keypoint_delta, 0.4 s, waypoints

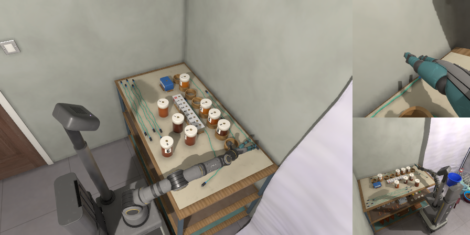R 408 1101 828, 18 23 96, 97 12 -21, 38, tips 58 74 73, 28 119 83, 4 128 87. Base. Camera 1187, 0 73 68, 100 0 0

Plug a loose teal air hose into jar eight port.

R506509506495496501504496499t501500500i500500500m500501500 B500500500
